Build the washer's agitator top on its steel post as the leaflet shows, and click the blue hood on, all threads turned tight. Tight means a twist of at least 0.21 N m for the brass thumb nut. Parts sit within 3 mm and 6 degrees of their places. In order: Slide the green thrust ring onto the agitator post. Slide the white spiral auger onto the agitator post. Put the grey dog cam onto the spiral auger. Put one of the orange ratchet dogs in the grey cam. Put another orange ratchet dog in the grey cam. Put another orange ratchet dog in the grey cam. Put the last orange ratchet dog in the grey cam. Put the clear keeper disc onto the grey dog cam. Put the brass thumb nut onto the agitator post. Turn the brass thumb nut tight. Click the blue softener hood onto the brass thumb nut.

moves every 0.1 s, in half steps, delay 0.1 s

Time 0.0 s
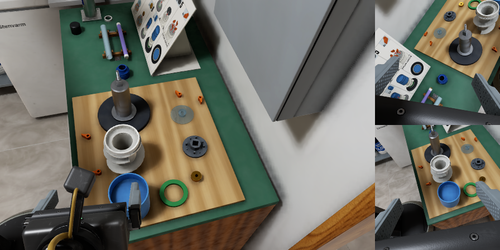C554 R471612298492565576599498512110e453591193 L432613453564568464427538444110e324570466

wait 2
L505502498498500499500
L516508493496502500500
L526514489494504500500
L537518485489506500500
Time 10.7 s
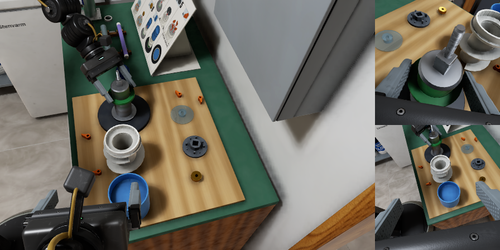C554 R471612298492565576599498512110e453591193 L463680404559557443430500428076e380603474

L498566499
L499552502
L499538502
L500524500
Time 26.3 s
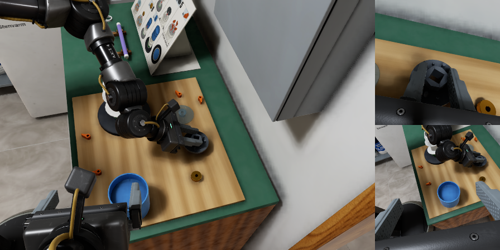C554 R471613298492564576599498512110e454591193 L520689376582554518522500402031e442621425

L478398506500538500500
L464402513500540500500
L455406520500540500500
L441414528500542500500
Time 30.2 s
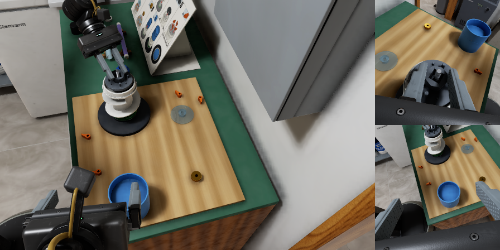C554 R471612298492565576599498512110e453591193 L462658404551554433420500440031e376592476

L500514500
L500516500
L500514500
L501510498500500500510
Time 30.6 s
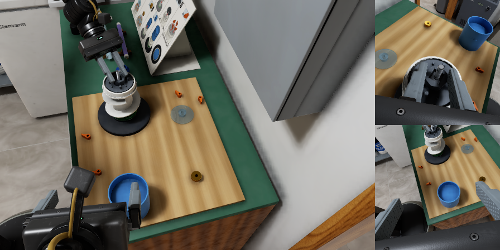C554 R471612298492565576599498512110e453591193 L462662404551554433420500440031e377593476

L500504500500500500508
hold
hold
hold
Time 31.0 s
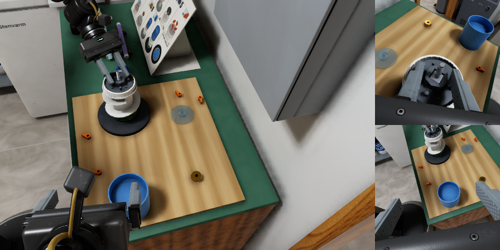C554 R471612298492565576599498512110e453591193 L462662404551554433420500440039e377593476

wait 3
L498476499
L499452497502500501500
L497432497506504502500
L490426492508510506500
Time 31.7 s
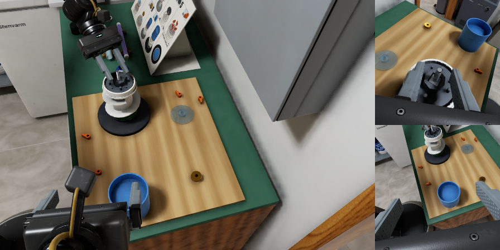C554 R471613299492565576599498512110e453591193 L462658404551555433420500440039e375592476

L474446474515516511500
L455478458522522515500
L447506450525526517500e549474492
L444522447528526516500
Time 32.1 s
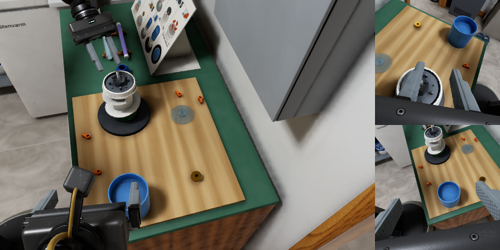C554 R471612299492565576599498512110e453591193 L456647399540565435414500448039e376587476

L445534449531526515500
L447544455530528512503
L451556461530528510500
L456566469533528509500
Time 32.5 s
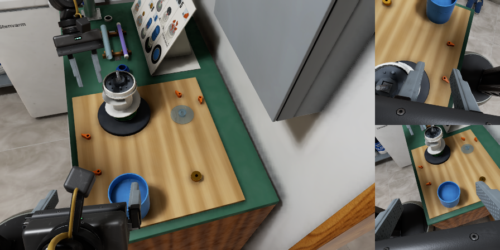C554 R471612298492565576599498512110e453591193 L445653388520581445406500466039e392583473

L466572477534528507500e609496450
L475576483532526507500
L479580487533526505500
L483580493533526503500
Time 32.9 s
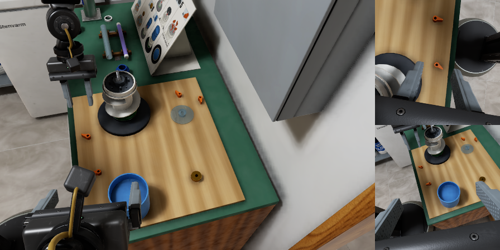C554 R471612299492565576599498512110e453590193 L437669383505593463401500486042e414583463

L489580500532526500500
L492578503530526500500e579536418
L495570502529524499500
L498558504525520497500
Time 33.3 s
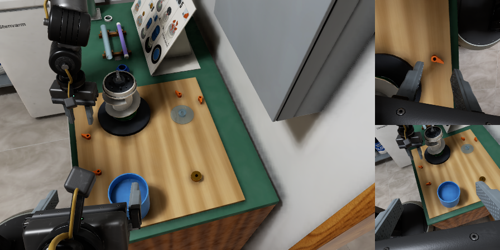C554 R471613299492565576599498512110e454591193 L434689382499599489400500508042e437593443

L499544502517514496500
L498534504510508497500
L499518502
L499506502
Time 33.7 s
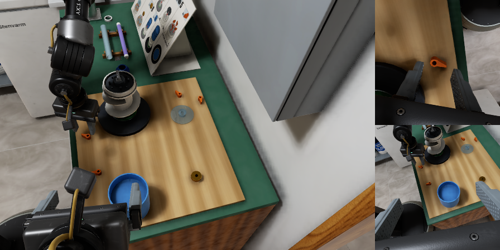C554 R471612298492564576599498512110e454591193 L434697383500600499401500517042e442598436

hold
hold
L500512500
L497524501500502500500
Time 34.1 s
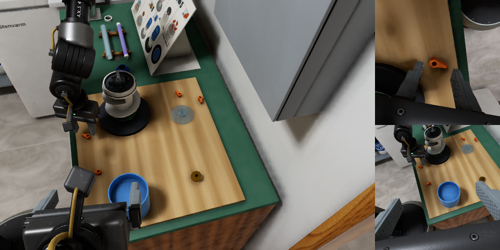C554 R471612298492564576599498512110e454591193 L434698383500600499402500517042e441599436

L497526501
L500522500
L500512500
L500504500
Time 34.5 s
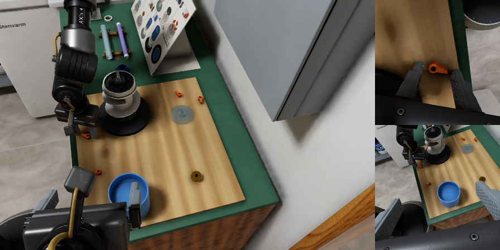C554 R471612299492565576599498512110e454591193 L434703383500600500402500518042e441603436

hold
L500500500501500498460
L500500500500500500460
L500500500500500500460
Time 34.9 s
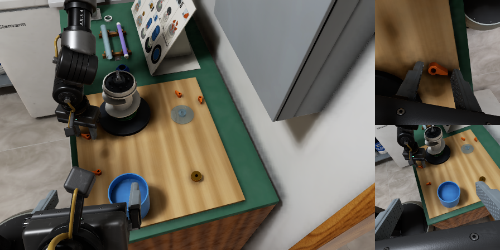C554 R471612298492564576599498512110e454591193 L434703383500600500402500518042e441603436

L500500500500500500466
hold
hold
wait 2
L500474500500496500500
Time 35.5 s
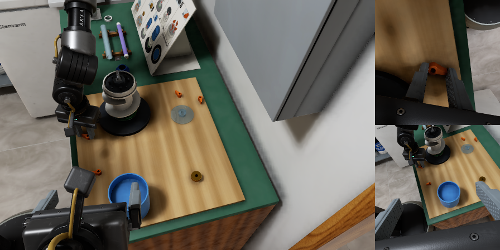C554 R471612298492564576599498512110e454591193 L434703383500600500402500518027e441603436

L500450500500490500500
L500438500500472500500
L501436503502452501500e508442497
L505428504502438501500e506432500
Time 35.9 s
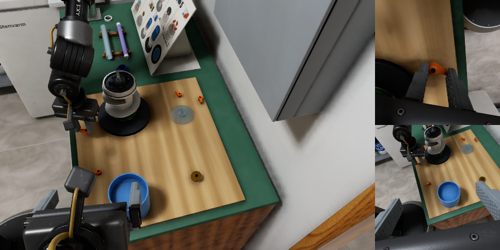C554 R471612298492564576599498512110e454591193 L434695383500600499400500508027e442597437

L507426505500432500500e498430504
L510424508500428500500e491428511
L512426513499428502500e482426517
L518428518499428502500e475430520
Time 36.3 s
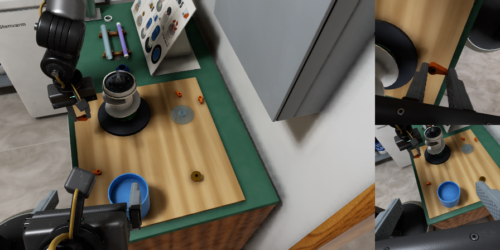C554 R471613298492564576599498512110e454591193 L436679384501600500408501460027e441582438

L523432523500430500500
L533438531500430500500
L539446538500428500500
L545456542502428501500
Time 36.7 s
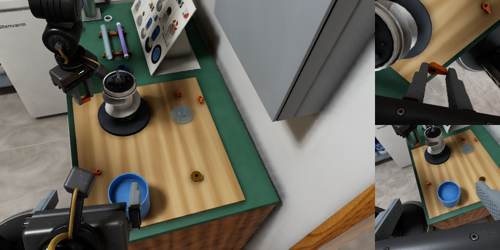C554 R471612298492564576599498512110e454591193 L441664389500600500442500419027e434568444

L548464546502430501500
L547476543500436500500e475484520
L539490538500448500500
L525510523501466498500
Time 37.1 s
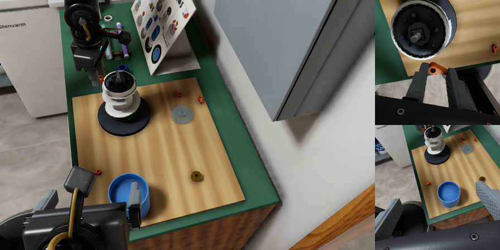C554 R471612298492564576599498512110e454591193 L450656399500600500490500401027e427563449

L511526511501482498500
L503522503
L500508500500498500500
hold
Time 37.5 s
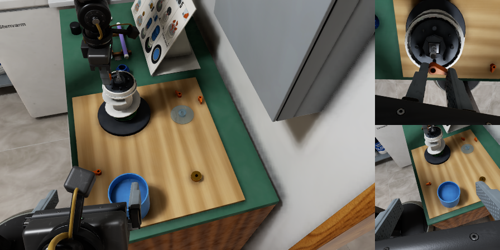C554 R471613299492565576599498512110e453591193 L454660402500600500507500400027e427566451

hold
hold
L501506498500502500500
L501512498
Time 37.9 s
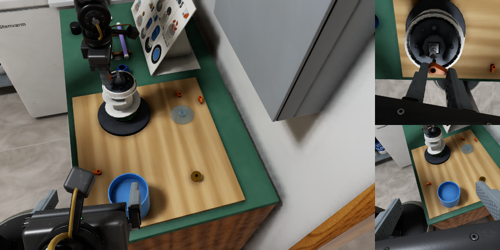C554 R471612298492564576599498512110e453591193 L454660402500600500507500400027e427566451

L500514500
L500510500
L498508499
L498508499
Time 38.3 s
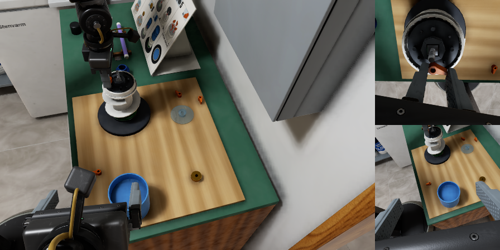C554 R471613298492565576599498512110e453591193 L454662402500600500506500400027e428568450

L500506500
hold
hold
hold
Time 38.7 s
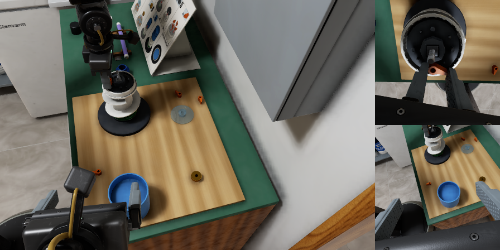C554 R471612298492565576599498512110e454591193 L454663402500600500506500400027e428569450

L500504500
L500508500
L500510500
L500508500500500500510
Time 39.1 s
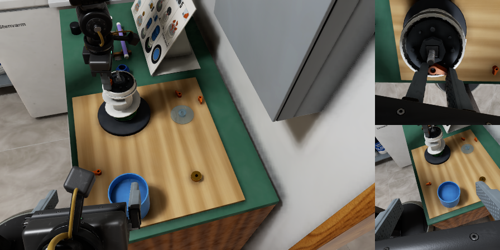C554 R471612298492565576599498512110e453591193 L454665402500600500506500400027e428570450

L500504500500500500508
hold
hold
hold
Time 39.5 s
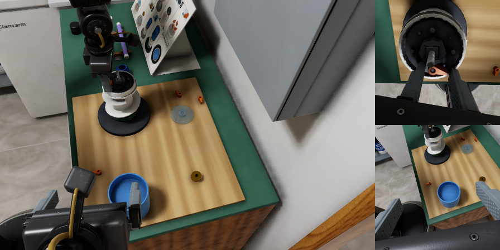C554 R471612298492564576599498512110e453591193 L454665402500600500506500400035e428570450

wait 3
L499478497500502500500
L497458490500506500500
L494466463500518500500
L489486433500532500503e539480451
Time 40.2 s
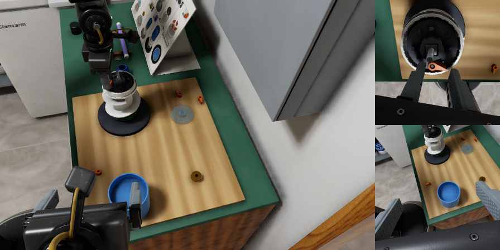C554 R471613299492565576599498512110e454591193 L454661401500600500504500400035e428567450

L487498410500544500500e556484432
L487500400500552500504e561488419
L486504397500554500500
L483510398499552502500
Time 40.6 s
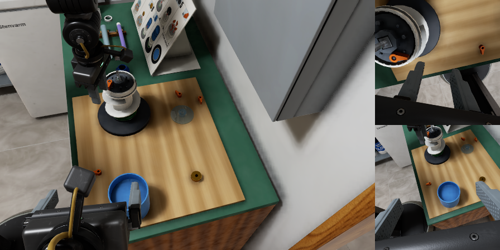C554 R471612298492565576599498512110e453591193 L451659383500600500474500403039e439563437

L483526404499552502500
L487546410500554500503
L489568426498554499500
L492584445498554499500e532568438
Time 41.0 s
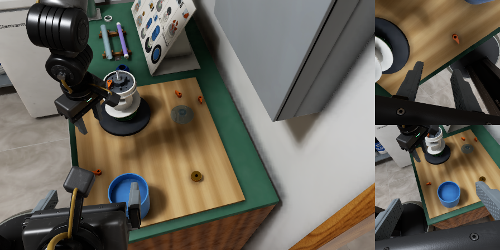C554 R471612298492565576599498512110e454591193 L448665363500600501438500421042e451568416

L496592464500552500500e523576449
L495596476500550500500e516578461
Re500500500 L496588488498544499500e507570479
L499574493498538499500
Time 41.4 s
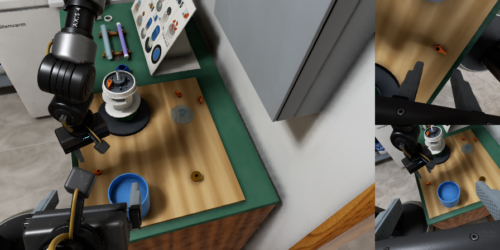C554 R471613298492565576599498512110e454591193 L447684353499600501413500451042e457584404

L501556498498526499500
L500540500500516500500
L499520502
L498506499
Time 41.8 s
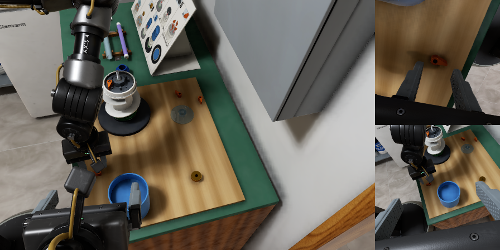C554 R471613298492565576599498512110e454591193 L447697352499600500404500470042e457594402

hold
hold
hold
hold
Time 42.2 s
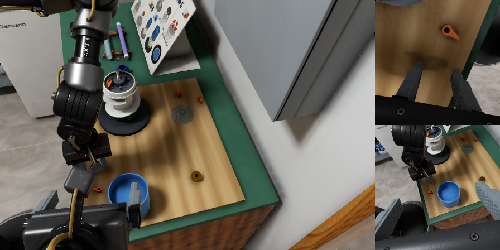C554 R471612298492564576599498512110e454591193 L447698352499600500404500471042e457595402

hold
L501486498493502497500
L502470496487504495500
L502454494481506494500
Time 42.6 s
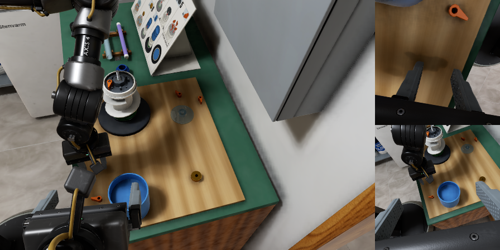C554 R471613298492564576599498512110e454591193 L447697352500600498404500471042e457594404

L500442489476508495500
L503430482471510492500
L505428472466510493500
L509438456466510494500
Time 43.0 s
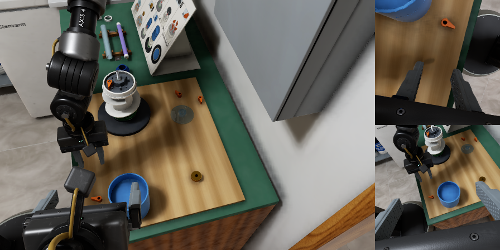C554 R471612298492564576599498512110e453591193 L447685349505598481403500477042e453588416

L512456440466510494500
L511496435466510494500e485544531
L510532439465510496500
L507558457465510496500
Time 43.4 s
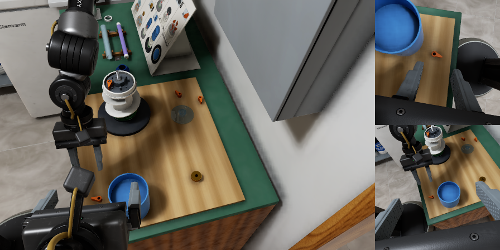C554 R471612298492564576599498512110e453591193 L450676338507590457401500484042e449591426

L504566474465510496500
L501564487469508496500
L499556493474506496500
L497546497481504499500
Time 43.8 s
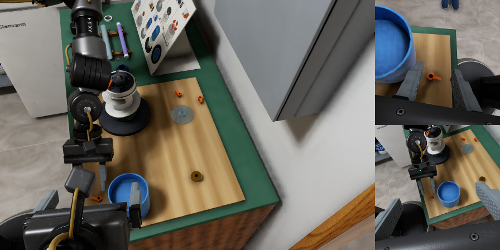C554 R471612299492565576599498512110e453591193 L451688331505577436400500492042e441611433

L499534497489504500500
L501520498
L500508500498500499500
hold
